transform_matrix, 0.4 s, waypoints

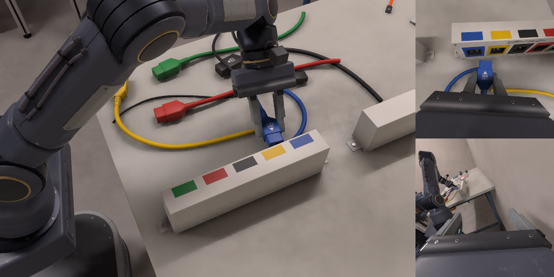R 457 -102 1037, -9 95 -29, 97 1 -25, 110. L 39 650 889, 62 0 -79, 1 -100 1, 33. Camera 492 442 1538, -57 11 -81, 23 97 -4
right matrix: 0.237 0.968 -0.086 0.457 0.305 0.010 0.952 -0.102 0.922 -0.252 -0.293 1.037; gripper: 0.110
left matrix: 0.786 0.009 0.618 0.039 0.011 -1.000 0.001 0.650 0.618 0.006 -0.786 0.889; gripper: 0.033

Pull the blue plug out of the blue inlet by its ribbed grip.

right matrix: 0.236 0.968 -0.086 0.457 0.305 0.011 0.952 -0.102 0.923 -0.251 -0.292 1.037
left matrix: 0.785 -0.074 0.615 0.039 -0.054 -0.997 -0.051 0.642 0.617 0.007 -0.787 0.883; gripper: 0.000
